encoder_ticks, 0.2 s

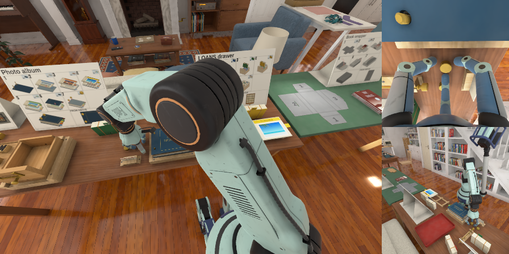R joints -45 32 88 -10 53 -99, 372 388 855, 0 0 -100, -86 51 0, 40, tips 0 -28 147, 24 14 147, -24 14 147. Torso joints 183. Base. Head -10 55. Camera 49 197 1421, 57 -10 -82, -17 -98 0
1536,2417,3047,1938,2649,923,40,0,-28,147,24,14,147,-24,14,147,183,0,0,2048,1934,2673

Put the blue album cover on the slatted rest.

1534,2406,3044,1940,2662,921,40,0,-28,147,25,15,147,-24,14,147,183,0,0,2048,1935,2673
